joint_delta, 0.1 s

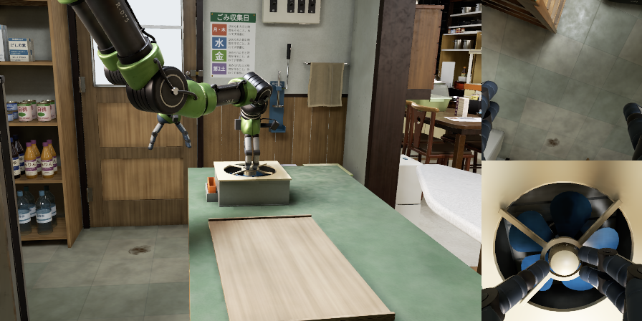R joints -29 27 66 30 -67 127, 575 110 102, 0 -1 -100, -24 -97 1, 29, tips 0 -21 144, 12 25 146, -12 25 146. L joints 41 33 51 -27 -114 -45, 440 593 68, 0 0 -100, -100 0 0, 126, tips 0 75 145, 12 -74 147, -12 -74 147. Torso joints 719. Base. Camera 65 -1089 427, 36 90 -24, 93 -37 2

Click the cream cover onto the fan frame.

R501501474507517487481t500508498i500492499m500492499 L499503495500500501500 T499 B500500500
